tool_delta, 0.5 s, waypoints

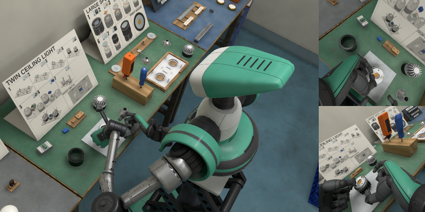R 69 1312 935, -88 46 -11, -12 0 99, 39, tips 15 9 115, 15 84 116, 6 43 74, -10 40 66, -21 39 59. L 5 1318 909, 23 67 70, 73 -60 33, 0, tips 17 -35 107, 19 -54 108, 6 -43 70, -10 -41 63, -21 -40 57. Base. Camera 1384, 14 77 63, 98 -18 0

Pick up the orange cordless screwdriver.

R500500500500500500499t500499500m500500500r500500501l499500499 L500501499500500500506t500504500i499492500m500500503r500500502l500500502
